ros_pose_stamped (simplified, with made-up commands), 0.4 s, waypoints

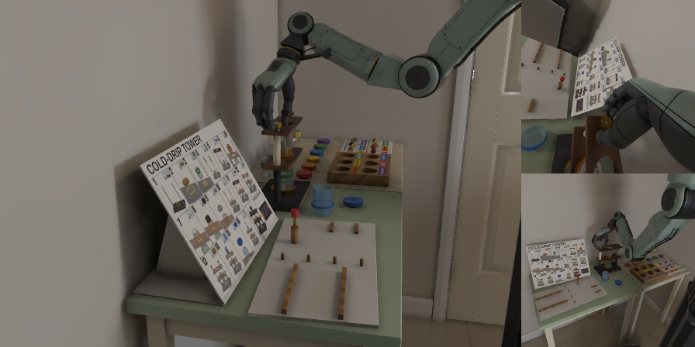R 550 -363 245, 0 0 -100, 90 43 0, 42, tips 19 24 149, 31 84 150, 9 85 150, -13 48 79. Base. Camera 1053 879 529, -33 -89 -30, -94 35 -1
pose: {position: {x: 0.5497, y: -0.3632, z: 0.2453}, orientation: {x: 0.533, y: 0.846, z: 0.000, w: 0.002}}
gripper: {position: 0.0418}
thumb: {thumb_x: 0.0190, thumb_y: 0.0237, thumb_z: 0.1491}
index: {index_x: 0.0309, index_y: 0.0843, index_z: 0.1500}
middle: {middle_x: 0.0085, middle_y: 0.0849, middle_z: 0.1499}
ring: {ring_x: -0.0134, ring_y: 0.0482, ring_z: 0.0795}
base: {forward: 0.0000, left: 0.0000, turn_left: 0.000}

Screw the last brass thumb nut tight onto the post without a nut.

pose: {position: {x: 0.5465, y: -0.3664, z: 0.2457}, orientation: {x: 0.535, y: 0.845, z: 0.000, w: 0.000}}
gripper: {position: 0.0381}
thumb: {thumb_x: 0.0194, thumb_y: 0.0268, thumb_z: 0.1491}
index: {index_x: 0.0309, index_y: 0.0845, index_z: 0.1500}
middle: {middle_x: 0.0086, middle_y: 0.0849, middle_z: 0.1498}
ring: {ring_x: -0.0134, ring_y: 0.0481, ring_z: 0.0795}
base: {forward: 0.0001, left: 0.0000, turn_left: 0.000}
